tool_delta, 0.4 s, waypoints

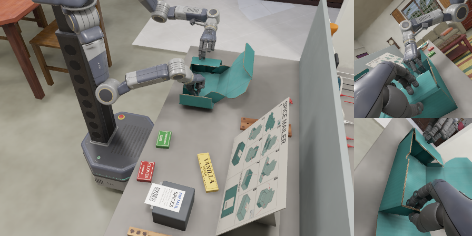R 67 902 1034, 16 98 -8, 50 -1 87, 0, tips 9 42 122, 25 48 123, 4 57 125, -11 43 56, -22 42 50. L 117 854 1257, -12 83 -54, 19 56 81, 25, tips 14 -23 125, 23 -68 126, 6 -59 124, -10 -40 66, -22 -39 60. Base. Camera 942, -1 72 70, 100 1 0

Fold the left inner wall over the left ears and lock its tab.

R503497516501500499500t511534481i494488494m501482489r500500500l501499501 L498529487515501499501t501497499i500500499m500492501r500500499l500500500 B500500500
